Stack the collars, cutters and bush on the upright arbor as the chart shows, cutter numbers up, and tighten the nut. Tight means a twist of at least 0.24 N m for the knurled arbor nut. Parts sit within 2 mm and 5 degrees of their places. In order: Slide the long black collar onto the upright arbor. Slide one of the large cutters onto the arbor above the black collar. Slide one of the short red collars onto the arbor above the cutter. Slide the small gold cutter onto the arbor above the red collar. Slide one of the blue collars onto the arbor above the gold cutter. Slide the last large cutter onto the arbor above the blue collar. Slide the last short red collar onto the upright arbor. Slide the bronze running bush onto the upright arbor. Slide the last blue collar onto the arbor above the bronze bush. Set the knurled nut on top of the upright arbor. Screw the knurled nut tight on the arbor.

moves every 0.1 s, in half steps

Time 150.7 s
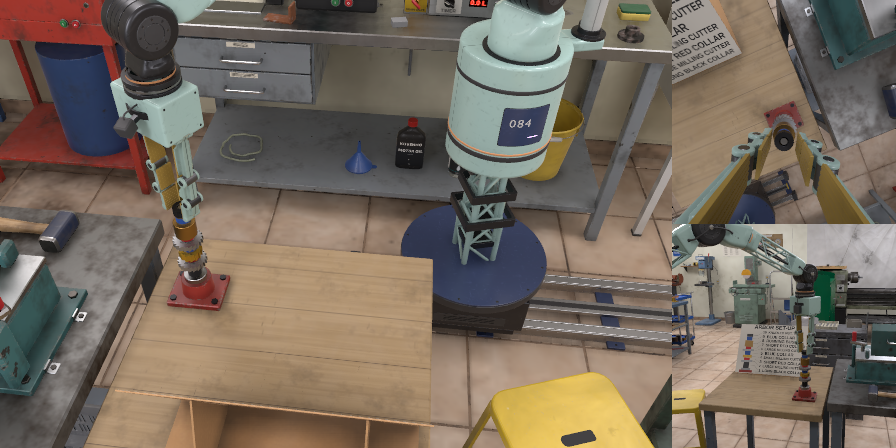C543 R429686469500600500422500562041e514559538

R500500500500430500500
R500500500500418500500
R500500500500418500500
R500500500500416500500
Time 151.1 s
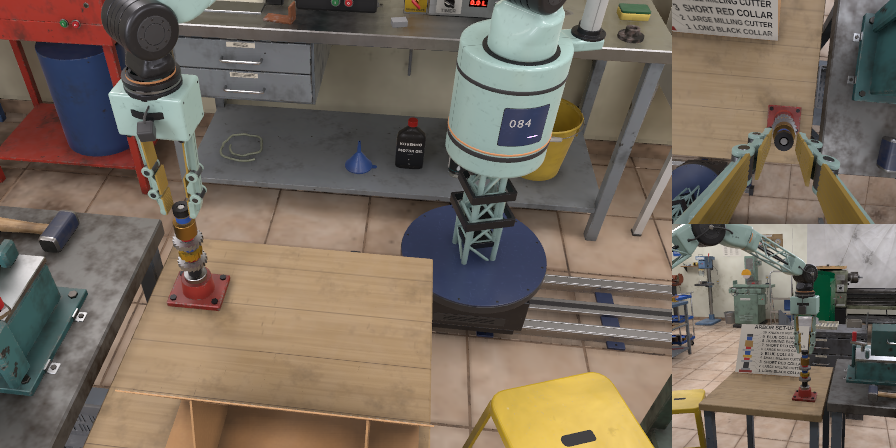C543 R429686469500600500401500511041e514559538

R500500500500416500500
R500500500500418500500
R500500500500418500500
R500500500500418500500
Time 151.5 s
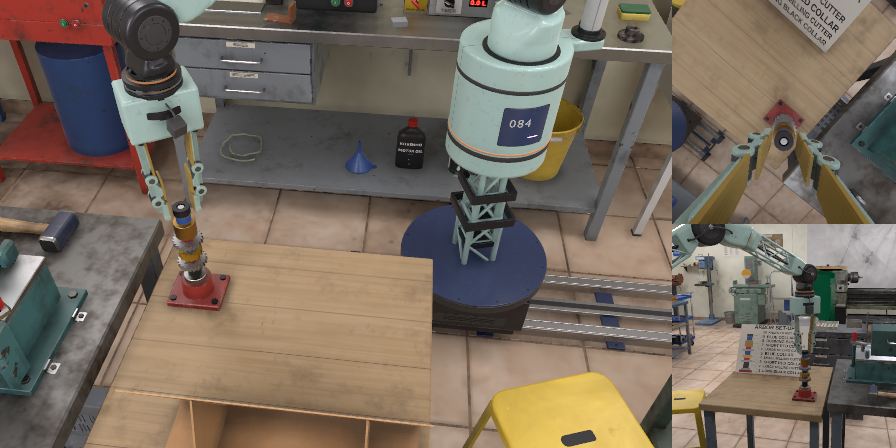C543 R429686469500600500410500457041e514558538

R500500500500418500500
R501500502500418500500
R501500502500418500500
R500500500500418500500
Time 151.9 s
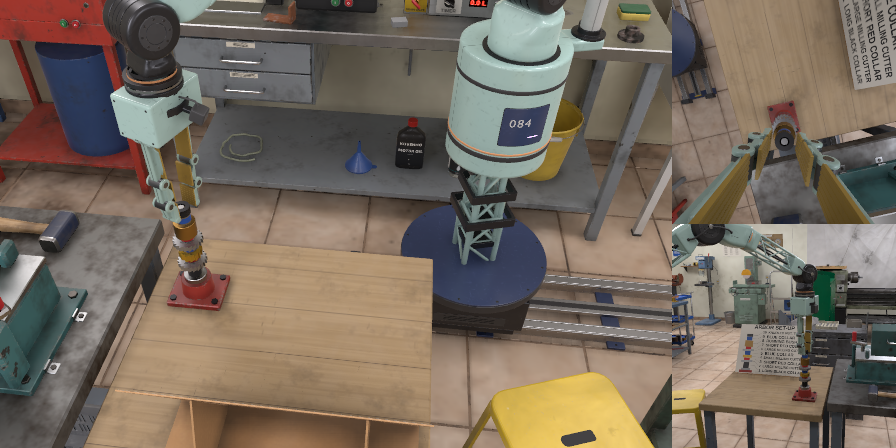C543 R429686469500600500459500409041e514558539

R499500498500416500500
R500500500502418499500
R500500500502418499500
R500500500500418500500
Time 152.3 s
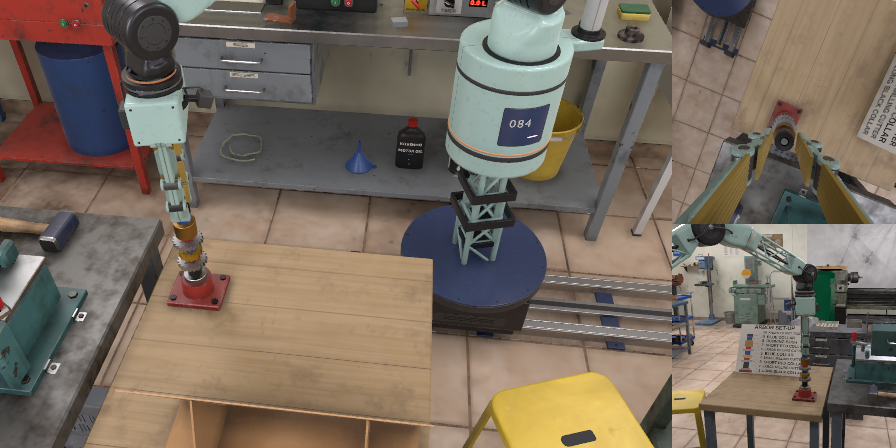C543 R429686469500600500520500402041e514559538

R500500500500418500500
R500498500500418500500
R500500500500418500500
R500500500500418500500
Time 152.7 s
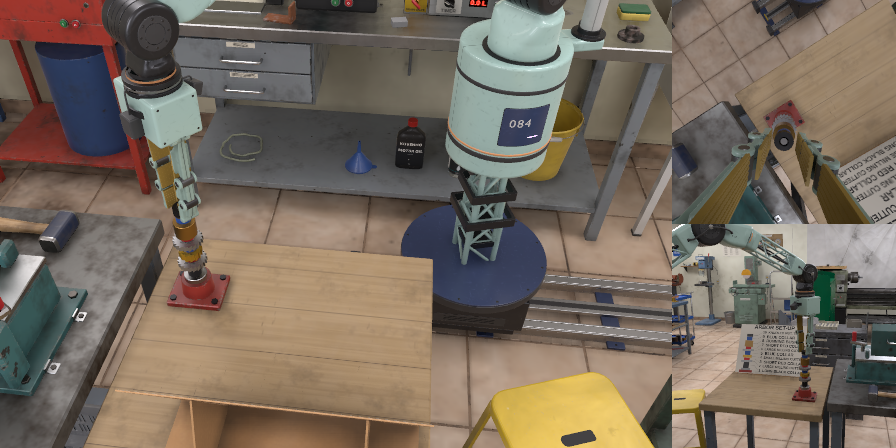C543 R429686469500600500573500432041e514558539

R500500500500432500500
R500502500500466500500
R500500500500492500500
hold
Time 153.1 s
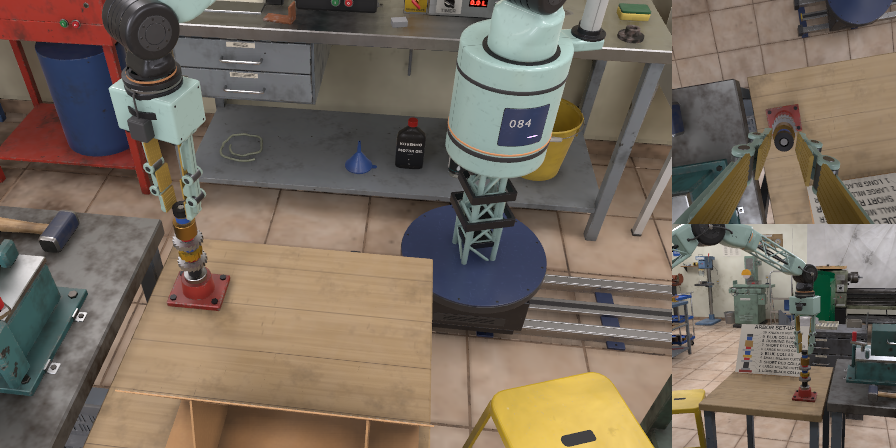C543 R429686469500600500591500458041e514558539

R500500500500502500460
R500500500500500500460
R500500500500500500460
hold
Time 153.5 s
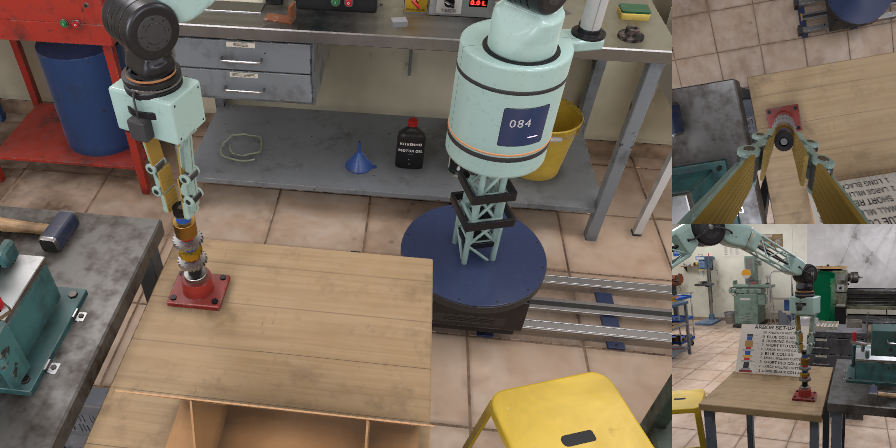C543 R429686469500600500591500458031e514558539

hold
hold
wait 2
R500500500500534500500
R500500500500570500500
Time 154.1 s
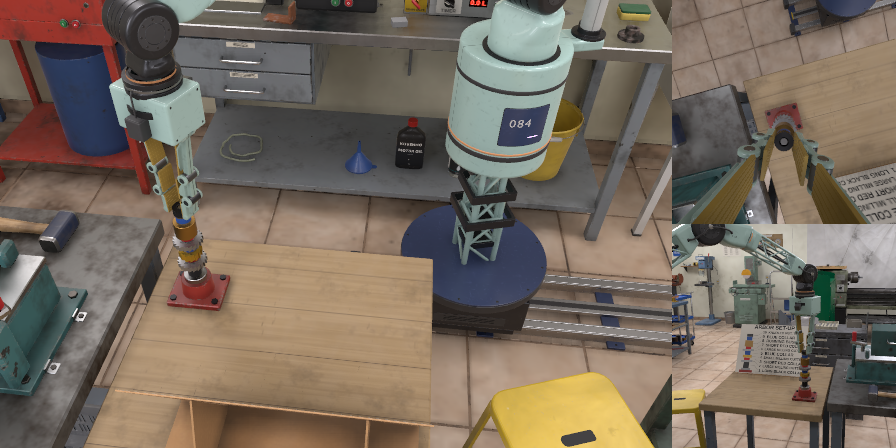C543 R429686469500600500582500443030e514558539

R500500500500582500500
R500500500500582500500
R500500500500582500500
R500500500500582500500
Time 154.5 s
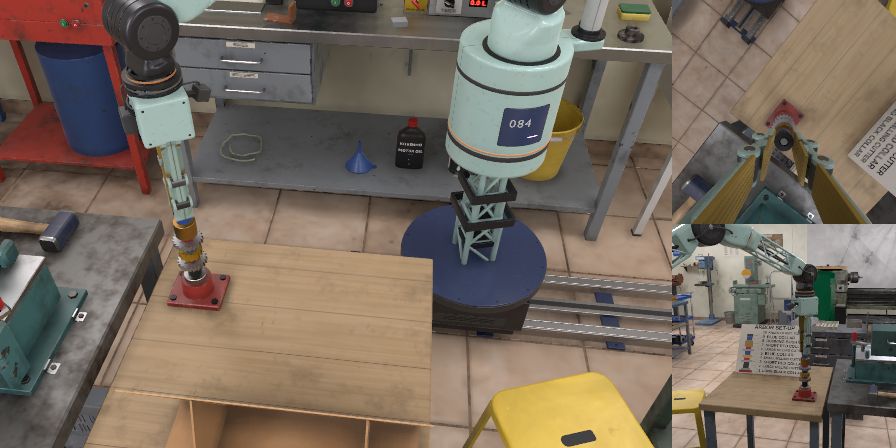C543 R429686469500600500540500408030e514558538

R500500500500582500500
R500500500500582500500
R500500500500584500500
R500500500500584500500
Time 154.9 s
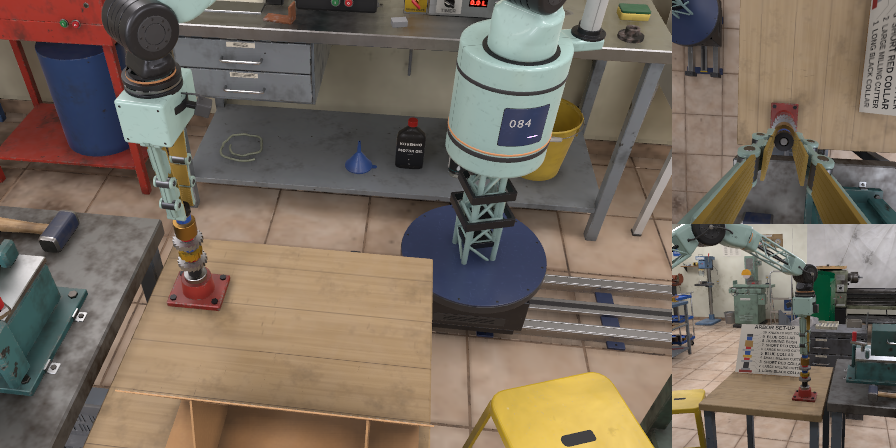C543 R429686469500600500471500404030e514558538

R500500500500582500500
R500500500500582500500
R500500500500584500500
R500500500500584500500
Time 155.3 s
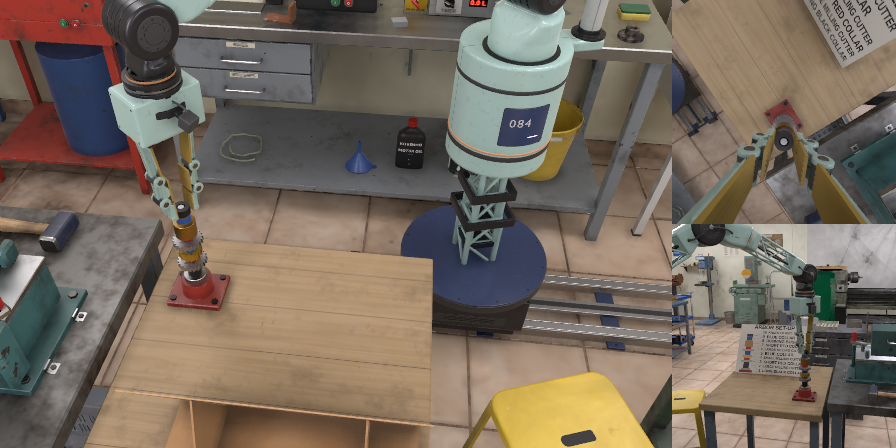C543 R429686469500600500421500439031e514559538

R501500502500584500500
R501500502500584500500
R501500502500584500500
R500500500500584500500
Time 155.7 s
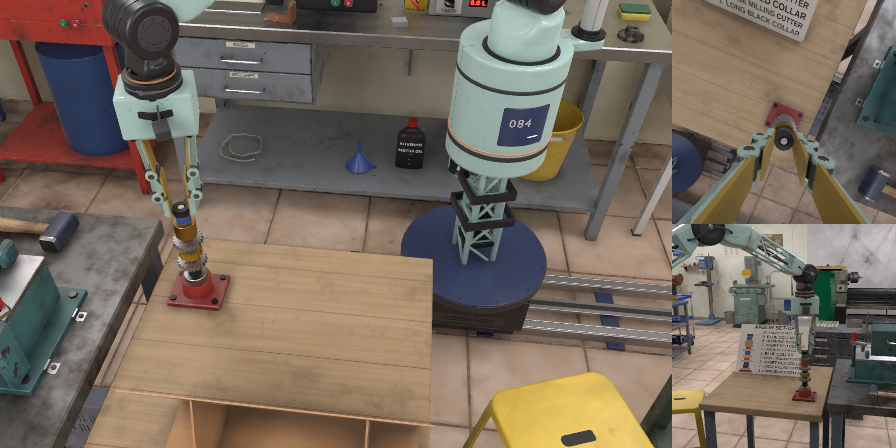C543 R429686469500600500401500488031e514558539

R500500500500586500500
R500500500500586500500
R500500500500584500500
R500500500500568500500
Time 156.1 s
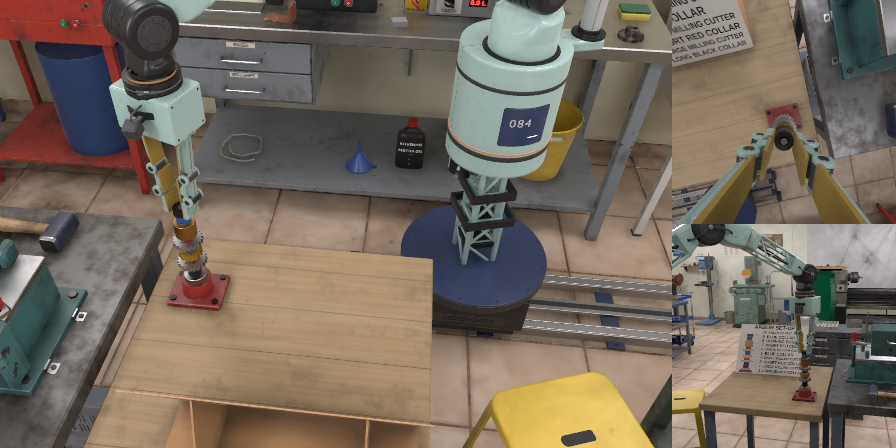C543 R429686469500600500415500553031e514558539

R500500500500538500500
hold
hold
R500500500500500500529
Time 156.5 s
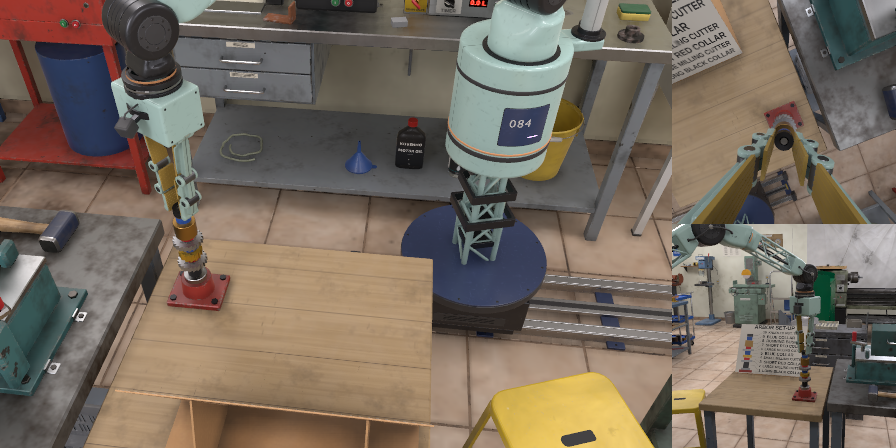C543 R429686469500600500421500562030e514558539

hold
hold
hold
hold
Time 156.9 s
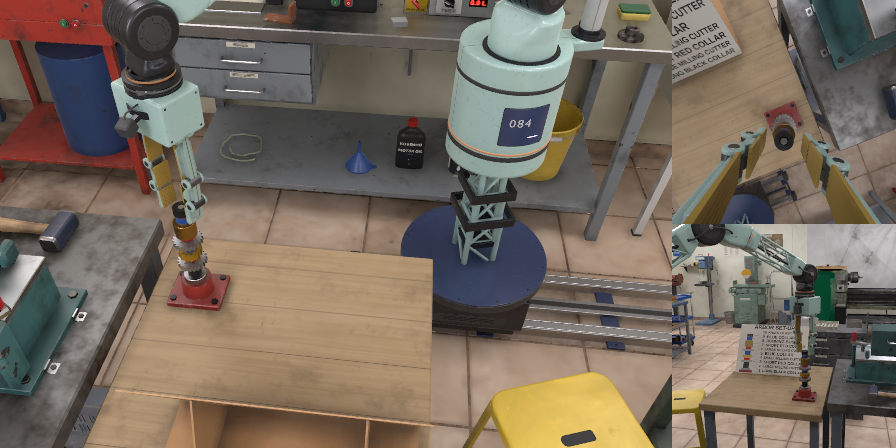C543 R429686469500600500421500562060e514558539

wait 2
R500490500
R501476502
R507448506
R514424512
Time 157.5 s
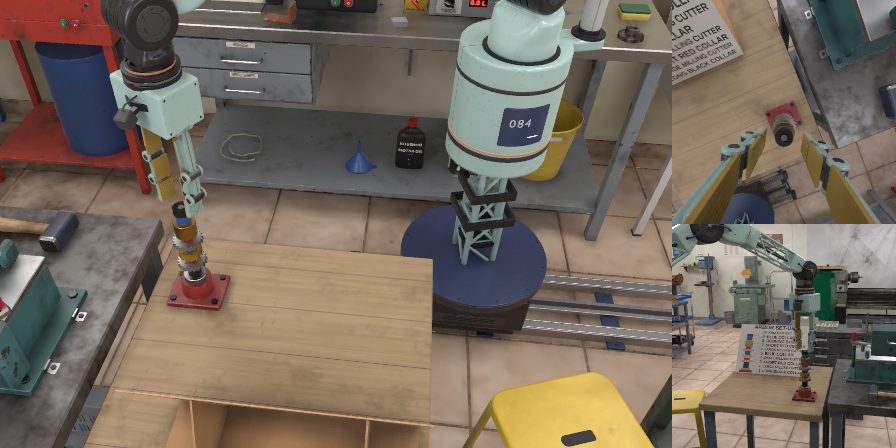C543 R430681469500600500421500561060e516556540

R526414522
R537420532
R550436542
R560448551
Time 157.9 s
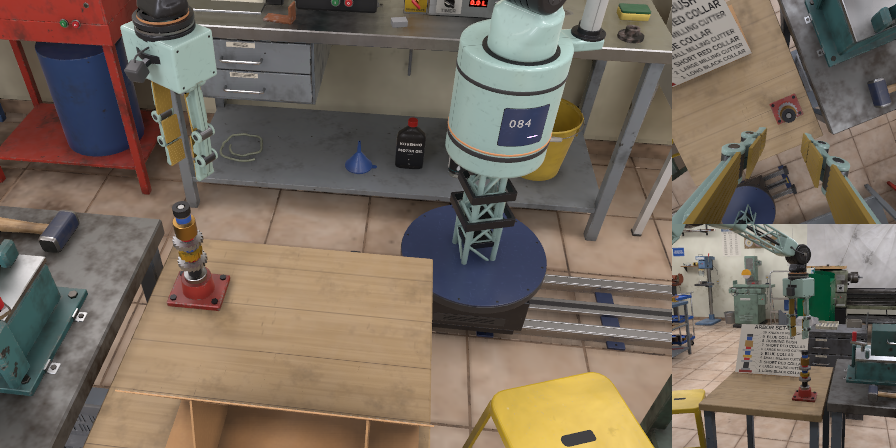C543 R436666474499600499421500561060e524541547

R562466555
R557478550
R541490535
R524496521
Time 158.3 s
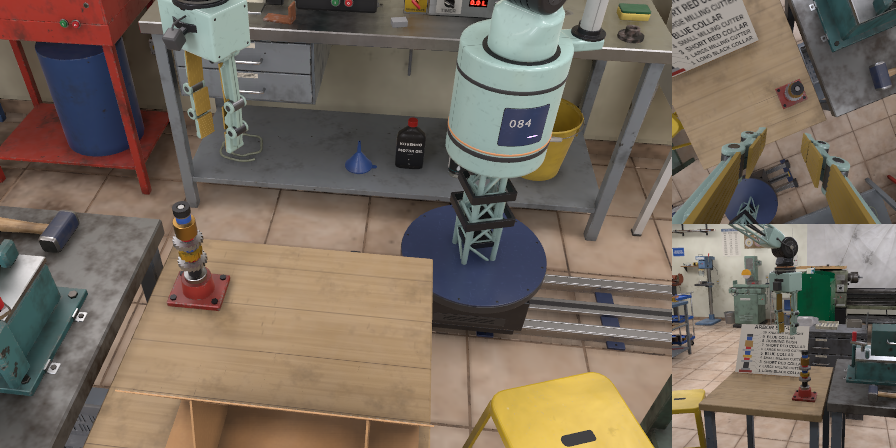C543 R448659485498600499421500561060e534527555

R508500508
hold
hold
hold
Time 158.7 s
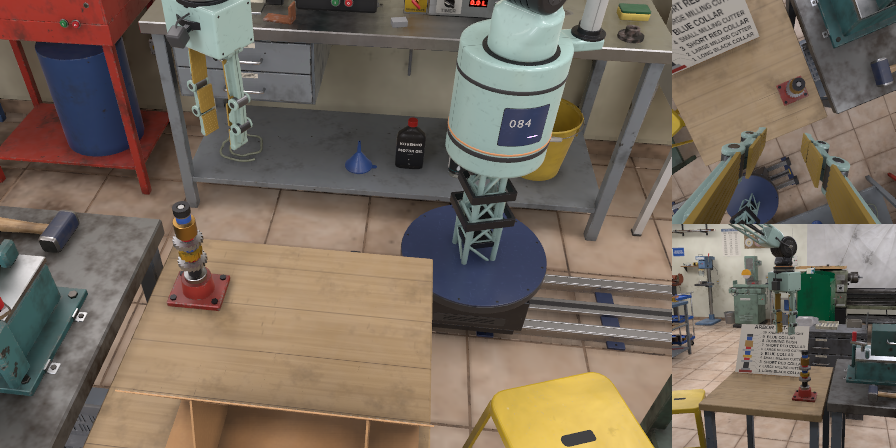C543 R450658487500600500421500561060e534527556

hold
hold
hold
hold
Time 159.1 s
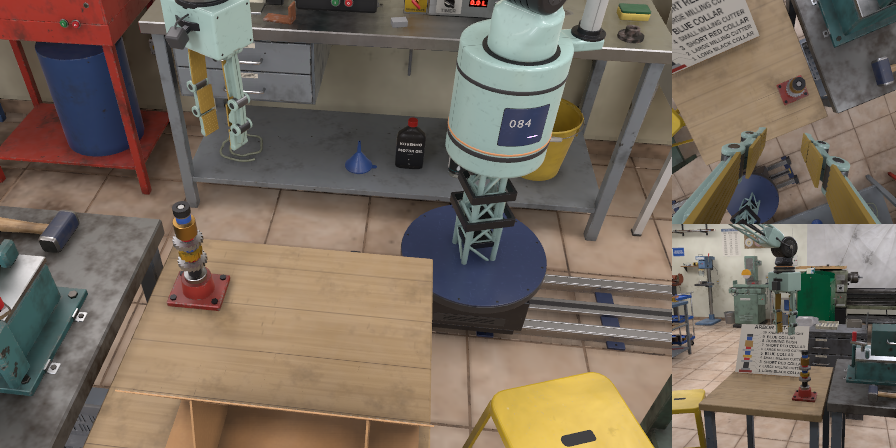C543 R450658487500600500421500561060e534527555

hold
hold
hold
hold
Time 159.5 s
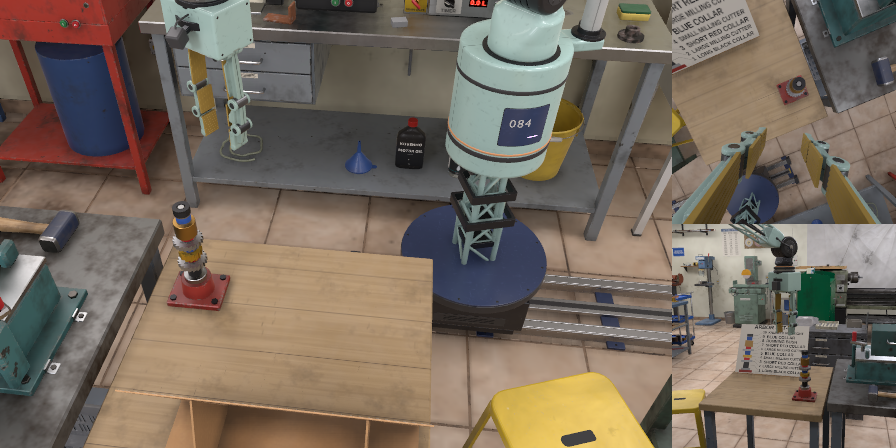C543 R450658487500600500421500561060e534527555

done
